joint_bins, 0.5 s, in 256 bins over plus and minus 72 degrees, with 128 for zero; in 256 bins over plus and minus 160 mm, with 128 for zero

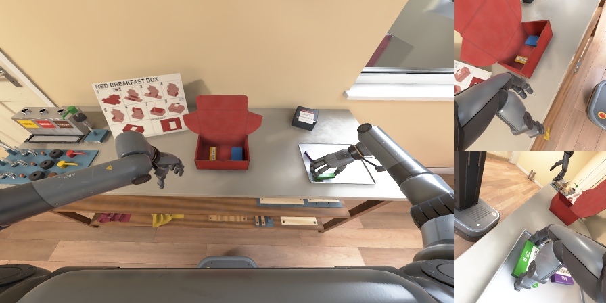R joints 27 57 -27 57 102 -85 -103, 503 -459 21, 0 1 -100, 1 100 1, 86, tips 17 -2 125, 28 98 126, 6 102 125, -17 101 121. L joints 20 79 -45 137 53 -64 35, 419 215 129, -26 16 -95, -83 47 31, 69, tips 17 -4 124, 27 -90 125, 6 -90 125, -16 -90 121. Torso joints 721. Base. Head 0 52. Camera 125 0 669, 62 0 -79, 0 -100 0

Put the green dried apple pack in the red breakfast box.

128 128 128 128 128 128 128 177 128 135 128 128 126 128 128 125 128 128 126 128 128 128 128 128 128 128 128 184 128 128 128 128 128 128 128 128 128 128 128 128 128 128 128 128 128 128
